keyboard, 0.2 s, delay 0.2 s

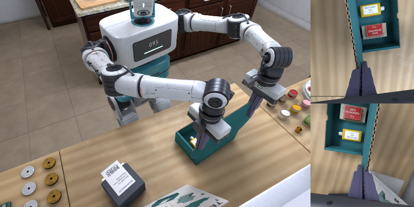R 150 637 364, -1 100 0, 56 0 -83, 2. L 362 634 507, 0 100 0, -56 0 83, 2. Base. Camera 826, -1 75 66, 100 1 0

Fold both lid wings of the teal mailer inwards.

R> a2 w6 e13 x1 L> a5 w5 q13 x2
